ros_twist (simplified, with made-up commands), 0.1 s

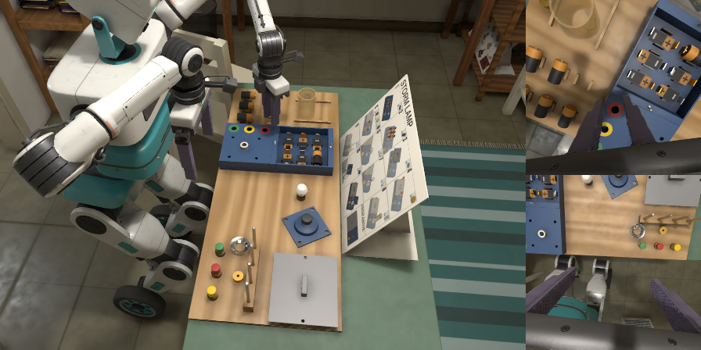R 316 -197 283, 0 0 -100, 0 -100 0, 128. L 419 143 93, 1 0 -100, 66 -76 1, 34. Base. Camera 604 -866 1049, -13 63 -77, 98 19 -2

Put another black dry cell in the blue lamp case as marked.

right_twist: {linear: {x: 0.000, y: 0.000, z: 0.000}, angular: {x: 0.00, y: 0.00, z: 0.00}}
right_gripper: {position: 0.128}
left_twist: {linear: {x: -0.205, y: 0.126, z: -0.033}, angular: {x: -0.01, y: -0.02, z: -1.27}}
left_gripper: {position: 0.034}
cmd_vel: {linear: {x: 0.000, y: 0.000}, angular: {z: 0.00}}
